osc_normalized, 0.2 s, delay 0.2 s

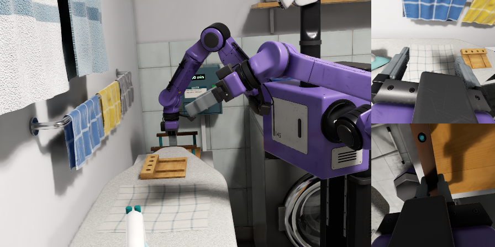R 347 -525 101, 0 0 -100, -38 -93 0, 21. L 500 191 420, 72 -51 -47, -57 -82 0, 94. Base. Camera 852 1120 612, -32 -92 -23, -94 34 -7

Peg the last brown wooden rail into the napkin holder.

[-0.001, -0.004, -0.006, 0.000, 0.000, 0.000, 1.00, 0.000, 0.000, 0.000, 0.000, 0.000, 0.000, -1.00, 0.000, 0.000, 0.000]
